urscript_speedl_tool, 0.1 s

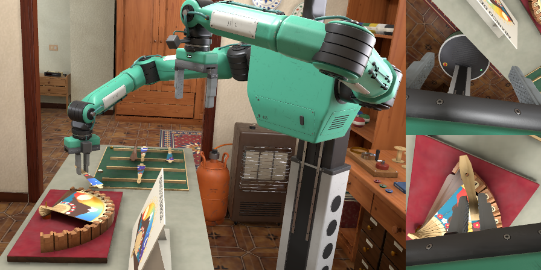R -380 556 1402, 0 100 0, 80 0 60, 15. L -8 212 1083, 0 100 0, -67 0 75, 110. Base. Camera 672, 2 27 96, 100 -7 0

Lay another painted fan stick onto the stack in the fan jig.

speedl(in_tool([-0.173, -0.200, -0.001, 0.01, 0.03, -0.51]), a=5) # right
rq_move(255) # right
speedl(in_tool([0.000, 0.000, 0.000, 0.00, 0.00, 0.00]), a=5) # left
rq_move(0) # left
set_base([0.000, 0.000, 0.00])
